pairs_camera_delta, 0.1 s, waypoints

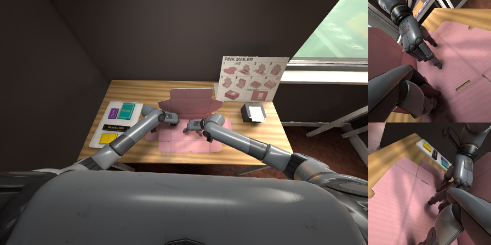R 53 64 795, -1 42 91, -95 -28 12, 67, tips 16 -12 122, 28 100 125, 6 44 75, -13 40 67. L -72 12 818, -1 31 95, -99 12 -5, 0, tips 19 -39 122, 24 -54 124, 6 -54 124, -13 -52 121. Base. Head 3 61. Camera 1542, 0 -48 -88

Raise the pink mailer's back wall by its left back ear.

R: position x=+7 y=+10 z=+12 rotation rx=-0.6 ry=+0.7 rz=-0.4 grip=-16 thumb thumb_x=+4 thumb_y=+8 thumb_z=+2 index index_x=-2 index_y=-17 index_z=+3 middle middle_x=+0 middle_y=+0 middle_z=+0 ring ring_x=+0 ring_y=+0 ring_z=+0 | L: position x=-1 y=+4 z=+11 rotation rx=-0.8 ry=-0.3 rz=+0.3 grip=+1 thumb thumb_x=+0 thumb_y=-17 thumb_z=-6 index index_x=-1 index_y=+9 index_z=-3 middle middle_x=+0 middle_y=+2 middle_z=-1 ring ring_x=+0 ring_y=+2 ring_z=-1 | base forward=+0 left=+0 turn_left=+0.0 | head pan=+0.0 tilt=-0.4
